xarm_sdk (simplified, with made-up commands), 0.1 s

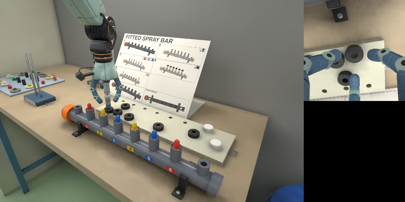R 523 199 58, -1 0 -100, 64 77 -1, 46, tips 0 -31 146, 27 16 147, -27 16 147. Base. Camera 118 -289 353, 73 52 -43, 58 -81 1
arm.set_servo_cartesian([523.2, 199.1, 58.2, -179.7, -0.3, 140.2])
arm.set_gripper_position(276)
arm.move_thumb(0.0, -30.9, 146.4)
arm.move_index(27.2, 15.7, 146.6)
arm.move_middle(-26.7, 15.7, 146.8)
base.move(0.0, 0.0, 0.0)

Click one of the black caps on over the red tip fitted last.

arm.set_servo_cartesian([522.3, 198.6, 40.2, -179.6, -0.3, 140.3])
arm.set_gripper_position(277)
arm.move_thumb(0.0, -31.3, 146.4)
arm.move_index(27.3, 15.8, 146.6)
arm.move_middle(-26.8, 15.7, 146.7)
